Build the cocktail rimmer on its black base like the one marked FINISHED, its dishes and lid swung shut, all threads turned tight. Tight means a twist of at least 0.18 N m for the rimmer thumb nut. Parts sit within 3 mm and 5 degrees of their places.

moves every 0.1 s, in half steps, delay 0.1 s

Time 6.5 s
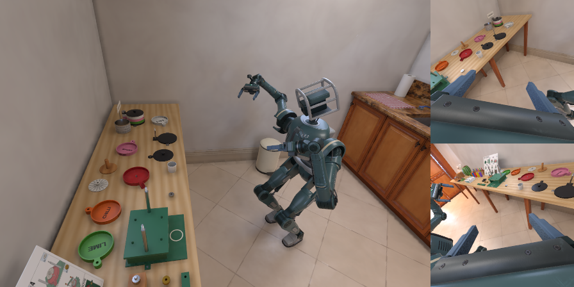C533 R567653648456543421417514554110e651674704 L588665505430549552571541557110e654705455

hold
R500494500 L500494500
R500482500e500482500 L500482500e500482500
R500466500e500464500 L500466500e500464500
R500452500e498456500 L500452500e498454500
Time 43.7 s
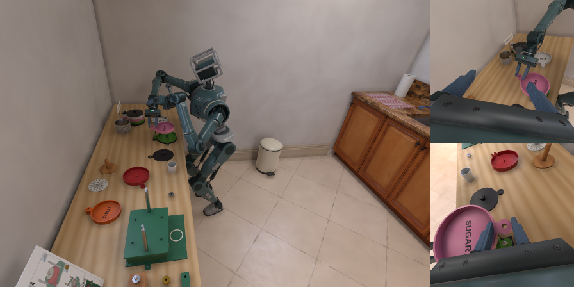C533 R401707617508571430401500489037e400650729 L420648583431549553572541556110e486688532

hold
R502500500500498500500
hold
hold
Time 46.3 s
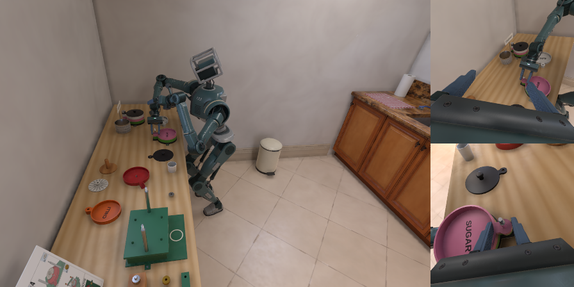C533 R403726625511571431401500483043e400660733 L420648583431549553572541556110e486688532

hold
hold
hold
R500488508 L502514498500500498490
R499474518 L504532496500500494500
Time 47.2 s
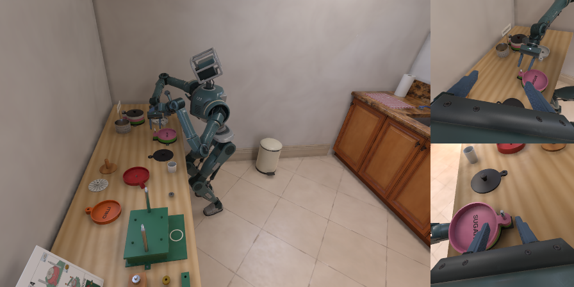C533 R402717633513571431402500481059e404658741 L422662581436555554576534556100e492694531

R503496596506480500536 L512600486499500478500e546542507
R503502600506478502500 L512602486499500478500e544540511
R503506600506478502500 L512600486501500480500
R503506600506478502500 L512600486501500480500
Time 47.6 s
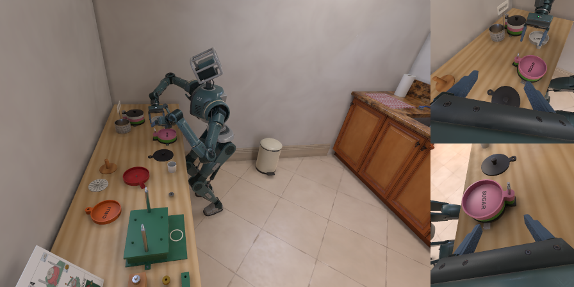C533 R403716654521574437405500468095e415661757 L425683578445564554580521556100e502703533

R503506600506480502500 L512602486501500478500
R501506600506480502500 L512598486499500478500
R501506594506480502500 L512594486499502480500
R501506582506482502500 L510582488501502482500
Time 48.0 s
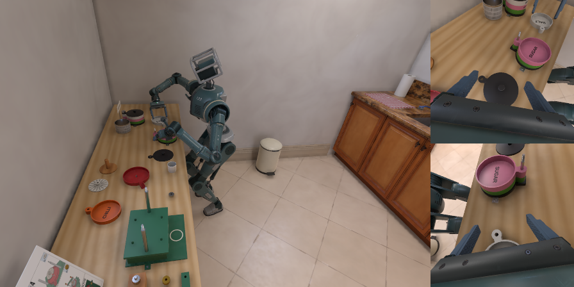C533 R403717676529577443411500454100e427664768 L427705575456571555583508556100e512708535

R500506560504488502500 L508560492502500488500e514516510
R501504538504492502500 L506536496500500492500
R501502520 L502518498
R498500508 L500508498
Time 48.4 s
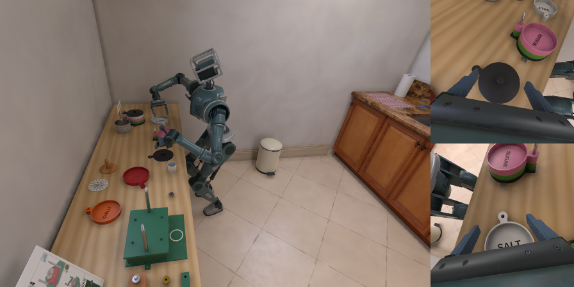C533 R404718687533579448415500447100e434665773 L429716573462574556583501555100e516712537

hold
hold
R500500500
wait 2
R504512496500498500460
R508524490500498500460
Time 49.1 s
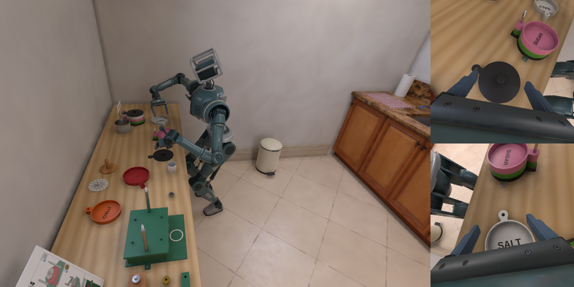C533 R404718688533579448415500447098e435665773 L429717573462574556583500555100e516712537

R511538482500500500460
R513546478498500500461
R515548478
R513544480
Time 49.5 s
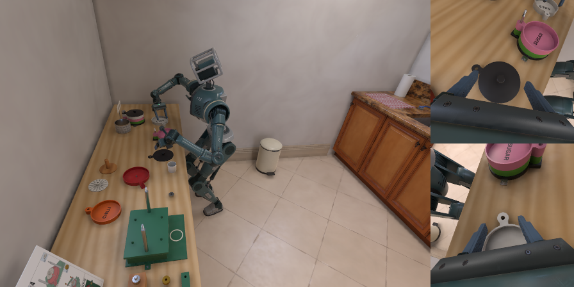C533 R406726684533579448416500446062e432666771 L429717573462574556583500555100e516712537

R511538482e482498491
R509530484e482498491
R508522486e486500490
R506518490e490502494
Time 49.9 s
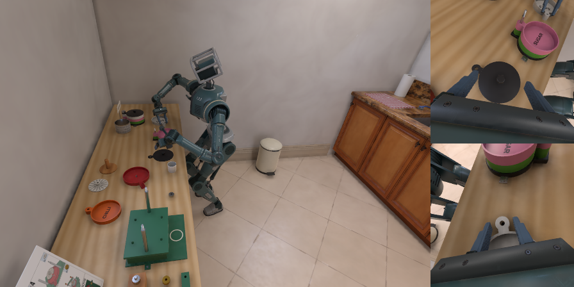C533 R408733680533579448416500446046e428666769 L429717573462574556583501555100e516711537

R504510496
R502506498
hold
hold
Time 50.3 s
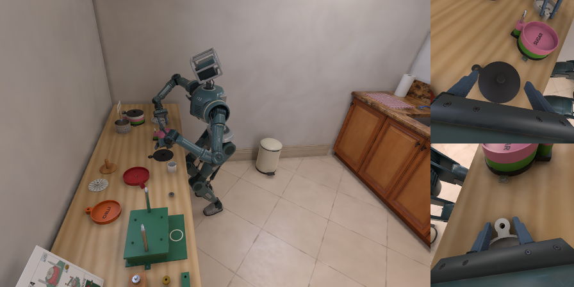C533 R409736679533579448416500446046e427666768 L429717573462574556583500555100e516712537

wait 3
R500500500500500500460
R500500500500500500460
R500500500500500500460
R500500500500500500465
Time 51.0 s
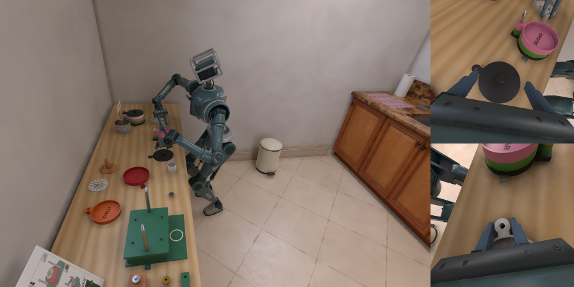C533 R409736679533579448416500446030e427666768 L429717573462574556583500555100e516712537

hold
hold
R500492500500502500500
R498478500500506500500
R498454496500514500500
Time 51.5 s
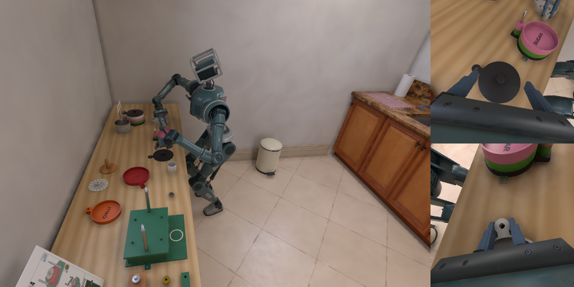C533 R409736679533579448416500446029e427666768 L429717573462574556583500555100e516712537

R498430488502526500500
R497424474502540500500
R497438460500554500500
R490454450500562500500
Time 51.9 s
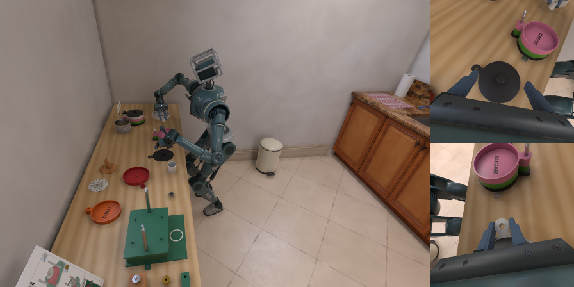C533 R409723676522579443407500463029e433665772 L429717573462574556583500555100e516712537

R480466447500564500500
R470472445500564500500
R462476443500564498500e443478458
R460478441500562498500
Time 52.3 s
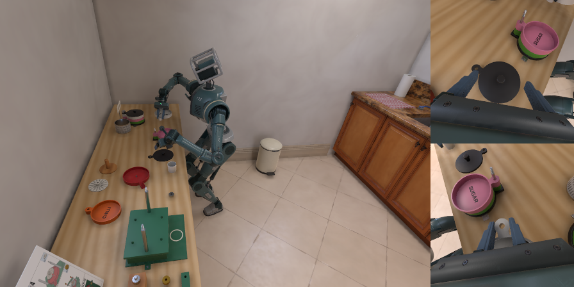C533 R404714663490579439401499515029e430664770 L429717573462574556583500555100e516712537

R466482437500560500500
R476486437500560500500e415486413
R490488436500562500500
R506490440500566500500
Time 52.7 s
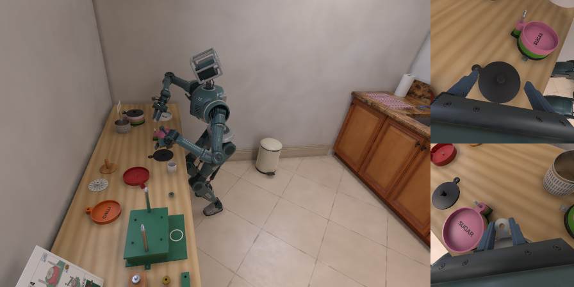C533 R398710649465579450417500556029e413659755 L429717573463574556583500555100e516712537

R525492453500568500500
R535494469500566500500e447480354
R536498485500562500500e470476361
R530502495502558500500e482482382
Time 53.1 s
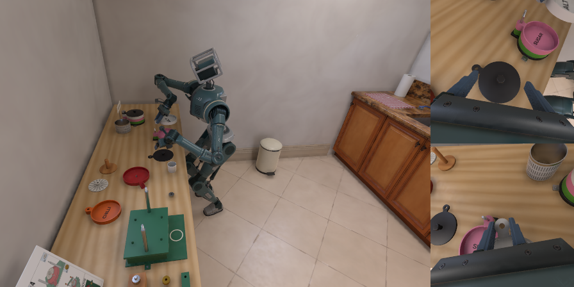C533 R403708640445579471453500588029e398656724 L429717573462574556583500555100e516711537

R520504497502544500500
R510502496500528500500
R504502498500514500500
R502502498500506498500
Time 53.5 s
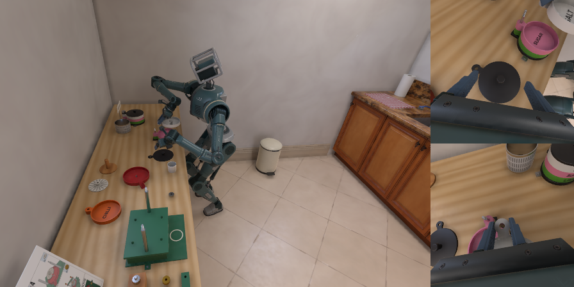C533 R407709639439578488480500598029e395654705 L429717573462574556583500555100e516711537

R500500500
hold
R500500500500500500500
hold
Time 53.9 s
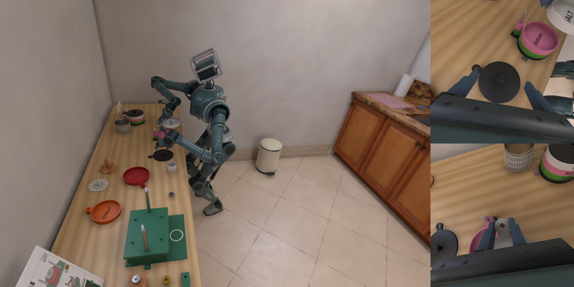C533 R407709639439579489482500598029e395654704 L429717573462574556583500555100e516711537

hold
R494500488
R487500472
R481500455500502500500
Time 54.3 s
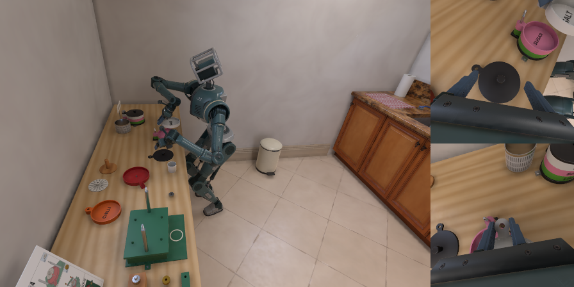C533 R407709638439579489482500598029e395654703 L429717573462574556583500555100e516711537

R474502447
R476504451
R483506465
R491510482
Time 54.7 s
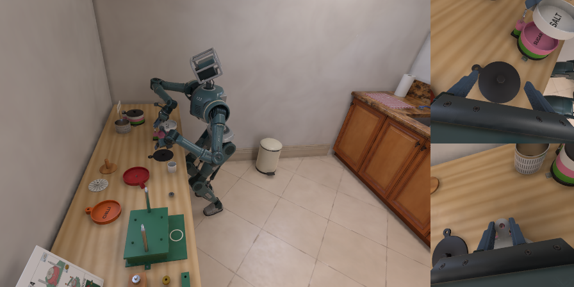C533 R401710627439579490483499599029e396655696 L429717573462574556583500555100e516711537

R498514494
R500520500
R500526500
R502536500
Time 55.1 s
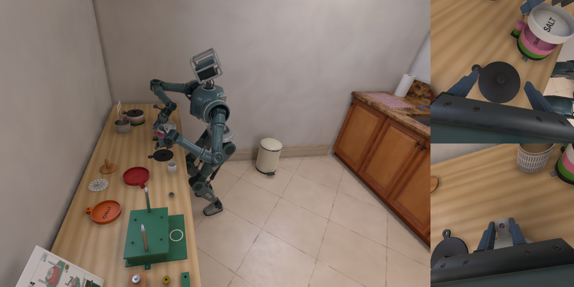C533 R401714626439579490483499598029e396657694 L429717573462574556583500555100e516711537

R502542500e500516492
R500540500
R500526500
hold
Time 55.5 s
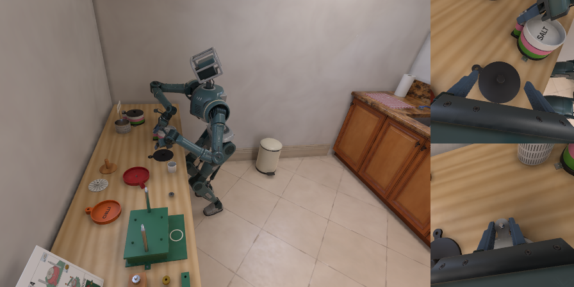C533 R401722626439578490483499598029e395661693 L429717573462574556583500555100e516711537

R500504500
hold
hold
R500506500502500498517
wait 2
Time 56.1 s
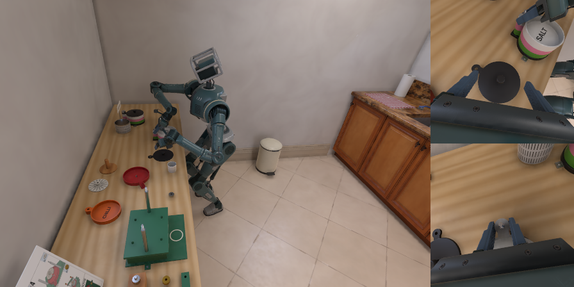C533 R401722626439578490483500599034e395661693 L429717573462574556583500555100e516711537

hold
hold
R500498500
hold
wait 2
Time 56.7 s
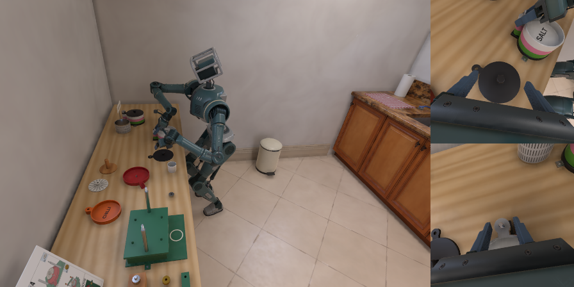C533 R401722626439579490483499599046e395662693 L429717573462574556583500555100e516711537

R500486500 L498516504500500498460
R500468502 L496532510500500498460
R494448510 L493548516500500500460
R485436522500500502500 L491556518500500500460
R469450547498500504500 L493552516500500498467e503526518
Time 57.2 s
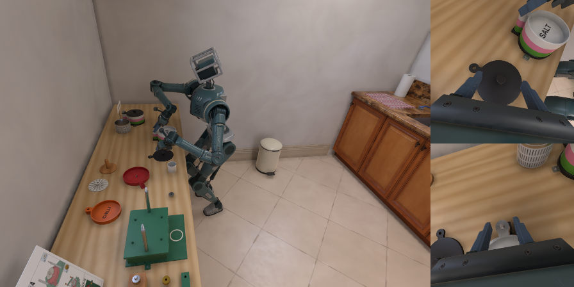C533 R400716626439579490483499599046e395658695 L428723575463574556583500555079e517713539

R454474571498500504500 L492544514
R447486584500500504500e507488610 L494534510
R447488586500500506500e515490612 L494524508
R449490584498502506500e523498611 L498516504
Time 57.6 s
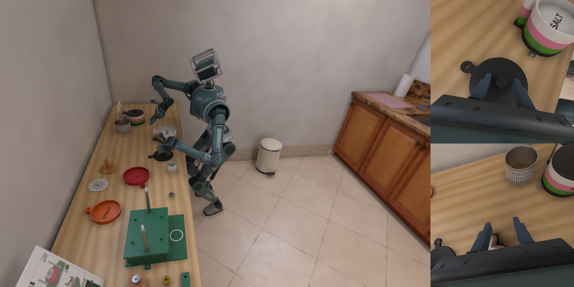C533 R393709638437577489483500599046e396654714 L426733578464575556583499555047e517718542

R447492586498502504500e533504611 L498508502
R447492586500500504500
R447490586500500506500
R447490586500500506500
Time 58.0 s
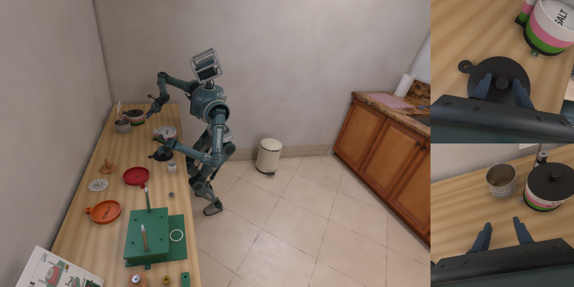C533 R380706659434574489483500599046e403654738 L426735579464575556583499555046e517718543

R447490584498500504500
R450492580498500504500
R454492571500500506500
R468494551
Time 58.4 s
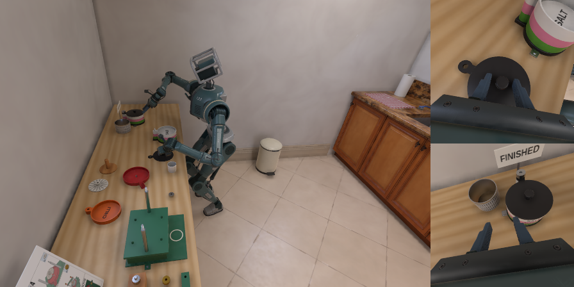C533 R368704677432572488483500599046e416659758 L426735579464575556583499555046e517718543

R481496533
R491498516
R494498506
hold
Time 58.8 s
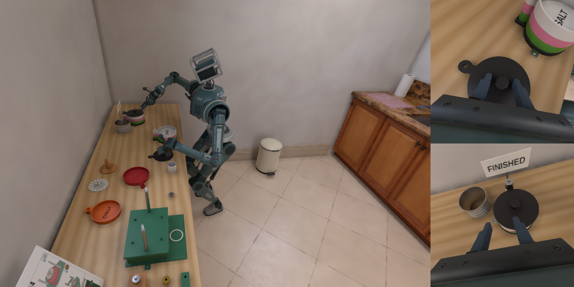C533 R363703686430571488483499599046e422661764 L426735579464575556583499555046e517718543

R500500500
hold
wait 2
L500500500500500500460
L500500500500500500460
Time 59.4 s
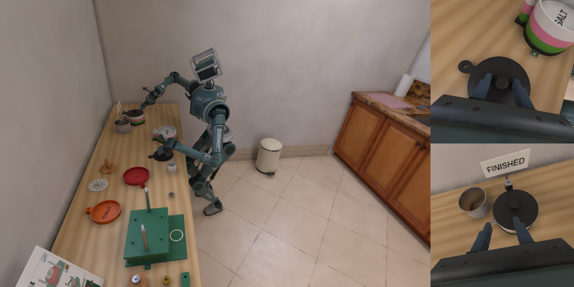C533 R363703686430571488483499599046e422661764 L426735579464575556583499555046e517718543

L500500500500500500460
L500500500500500500466
hold
hold
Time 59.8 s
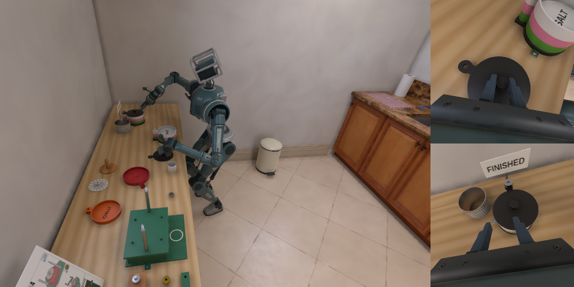C533 R363703686430571488483499599046e422661764 L426735579464575556583499555025e517718543

L500494500
L500480500
L500456504
L500434508500502500500
L501424524500504500500
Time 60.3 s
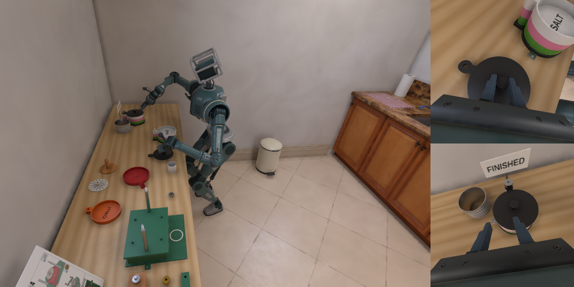C533 R363703686430571488483499599046e422661764 L426731579464575556583499555025e516717542

L499428548500506500500
L498436570500508500500
L499446584502510500500e434504514
L499458590502510500500e433508522
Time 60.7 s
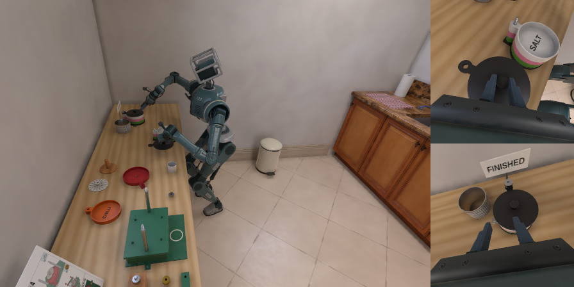C533 R363703686430571488483499599046e422661764 L426716588466575557585499552025e506714540

L499468594500508500500e431506528
L499478592500508500500e435506532
L499490588502508500500
L498498572502508500500
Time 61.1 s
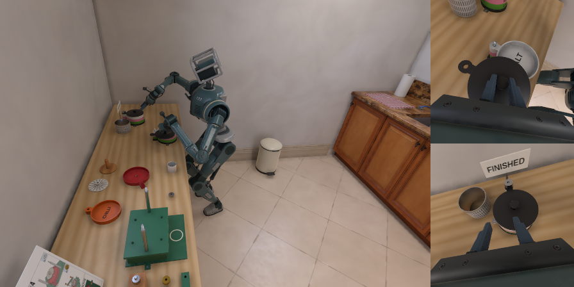C533 R363703686430571488483499599046e422661764 L426709606470575559588499547025e491715546

L499500548
L501500526500502500500
L500502512
hold
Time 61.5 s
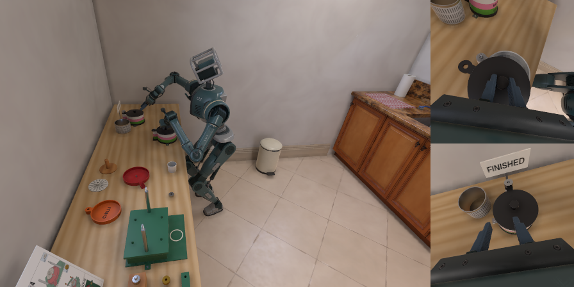C533 R363703686430571488483499599046e422661764 L425708620472575560590499543025e484716551

hold
L500500500
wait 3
L498500512
L497500526
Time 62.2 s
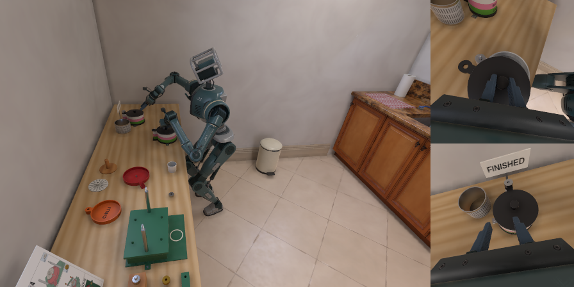C533 R363703686430571488483499599046e422661764 L425708621472575560590499543025e484717551

L495500542500502502500
L496502552
L497506542500500502500
L497508526
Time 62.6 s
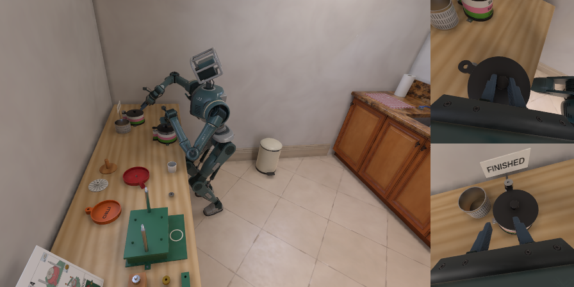C533 R363703686430571488483499599046e422661764 L425709630472575560591500542025e479717555

L500512512
L500514502
L500520498
L500524500
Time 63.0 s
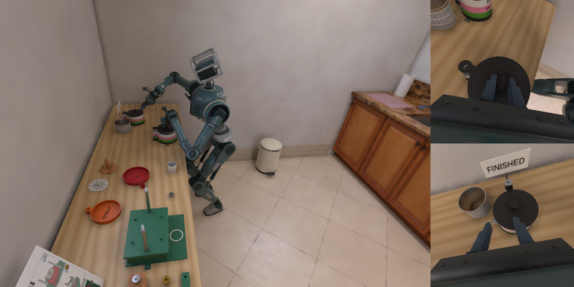C533 R363703686430571488483499599046e422661764 L424712632472575560591500542025e479719557

L500522500e516514505
L500516500
L500510500
hold
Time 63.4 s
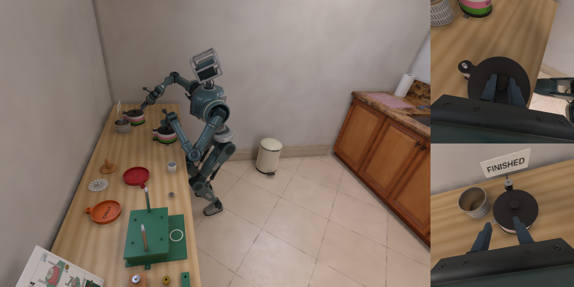C533 R363703686430571488483499599046e422661764 L424716632472574561591500542025e482721558

hold
L500504500498500500521
hold
hold
hold
